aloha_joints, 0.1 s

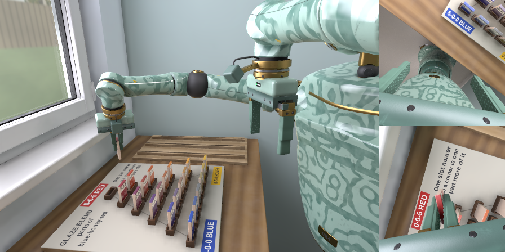R joints 112 45 -95 65 -141 121 62, 625 -426 144, 2 -26 -97, -100 -9 0, 7. L joints 140 11 -86 109 -86 107 -120, 329 -14 275, 0 0 -100, -7 -100 0, 110. Torso joints 229. Base. Camera 611 428 466, -25 -92 -31, -96 28 -4
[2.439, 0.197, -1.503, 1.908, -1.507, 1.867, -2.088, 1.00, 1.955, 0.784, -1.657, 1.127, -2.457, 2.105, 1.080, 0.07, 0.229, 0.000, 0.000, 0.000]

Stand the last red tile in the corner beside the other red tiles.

[2.439, 0.197, -1.502, 1.908, -1.507, 1.866, -2.087, 1.00, 1.932, 0.637, -1.652, 0.982, -2.469, 2.147, 1.205, 0.00, 0.229, 0.000, 0.000, 0.000]
